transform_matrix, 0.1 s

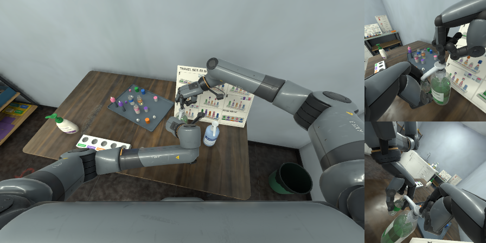R 559 -1 188, -5 31 -95, -17 93 32, 0, tips 24 44 81, 23 46 124, 6 44 75, -13 40 67. L 491 13 123, 40 -22 -89, -50 -86 -2, 21, tips 18 -27 124, 25 -63 125, 6 -65 124, -14 -43 56. Base. Head 0 57. Camera 117 -1 728, 55 0 -84, 0 -100 0
right matrix: -0.985 -0.167 -0.052 0.559 -0.175 0.934 0.312 -0.001 -0.004 0.316 -0.949 0.188; gripper: 0.000; thumb: 0.024 0.044 0.081; index: 0.023 0.046 0.124; middle: 0.006 0.044 0.075; ring: -0.013 0.040 0.067
left matrix: 0.766 -0.504 0.398 0.491 -0.456 -0.864 -0.216 0.013 0.453 -0.016 -0.892 0.123; gripper: 0.021; thumb: 0.018 -0.027 0.124; index: 0.025 -0.063 0.125; middle: 0.006 -0.065 0.124; ring: -0.014 -0.043 0.056
base: 0.000 0.000 0.000
head: -0.002 0.994

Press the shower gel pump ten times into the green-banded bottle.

right matrix: -0.985 -0.166 -0.053 0.559 -0.174 0.936 0.305 -0.002 -0.001 0.310 -0.951 0.175; index: 0.024 0.047 0.124; ring: -0.013 0.041 0.067
left matrix: 0.768 -0.504 0.396 0.492 -0.455 -0.864 -0.216 0.013 0.451 -0.015 -0.892 0.122; gripper: 0.006; thumb: 0.020 -0.048 0.117; index: 0.024 -0.051 0.121; middle: 0.006 -0.056 0.121; ring: -0.013 -0.043 0.056
